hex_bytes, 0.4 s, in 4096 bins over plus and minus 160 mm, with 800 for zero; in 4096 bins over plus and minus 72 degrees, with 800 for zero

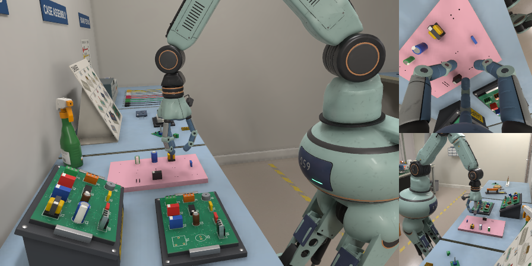R -75 311 841, 1 100 0, 54 -1 -84, 36, tips 0 -26 147, 22 13 146, -22 13 146. Base. Camera 400, -1 31 95, 100 3 0

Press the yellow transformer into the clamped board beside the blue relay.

8CF48D8E28007F29E8BFE800800800800800800800800800800800800
